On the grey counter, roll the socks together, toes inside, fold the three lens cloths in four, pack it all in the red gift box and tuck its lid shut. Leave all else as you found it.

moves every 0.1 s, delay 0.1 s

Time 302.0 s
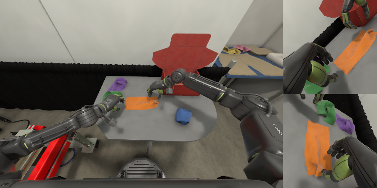C548 R522623355501600500409501540045t515517624i521576625m504577625r487577621l472580609e600574296 L467620336518591538462542418034t515478624i521429625m504429625r487428622l472426610e381592262 E500548

R479507497500489501500
R481508497500489501500
R481508497501489500500m500499500l500499500
R482508498501489500500
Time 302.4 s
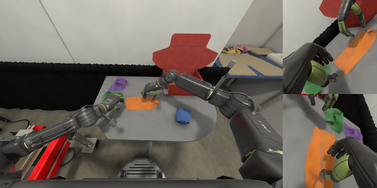C548 R513627355500600500403500525045t515517624i521576625m504577625r487577621l472580609e592577300 L467620336518591538462542418034t515478624i521429625m504429625r487428622l472426610e381592262 E500548

R483510498500490501500
R483512499500490501500
R484513499500489500500
R487516499500491500500
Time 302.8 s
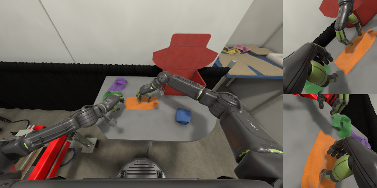C548 R505632354499600500400499509044t515517624i521576625m504576625r487577621l472579609e584580303 L467620336518591538462542418034t515478624i521429625m504429625r487428622l472426610e381592262 E500548

R491518499500494501500
R495515499
R499510499501499500500
hold
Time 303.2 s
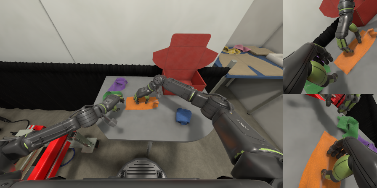C548 R501639354499600500400499501044t515517624i521576625m504576625r487577621l472579609e577584304 L467620336518591538462542418034t515478624i521429625m504429625r487428622l472426610e381592262 E500548

hold
R501499500
hold
hold
hold
